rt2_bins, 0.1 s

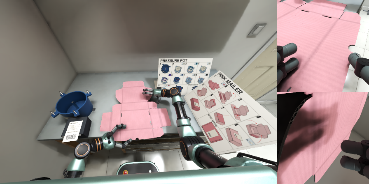R 626 -84 855, 43 80 -41, -37 58 73, 44, tips 0 -31 129, 12 30 130, -12 30 131. L 323 59 823, 41 -84 -36, -90 -43 -3, 72, tips 0 45 145, 12 -44 146, -12 -43 146. Base. Head -3 48. Camera 129 -4 1422, 67 -3 -74, -5 -100 0

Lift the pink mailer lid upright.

0 123 128 135 127 118 136 168 128 128 128 128 128 128 128 128 128 128 128 128 128 128 128 108 128 128 128 128 128 128 128 127 128 128 128 128 128 128
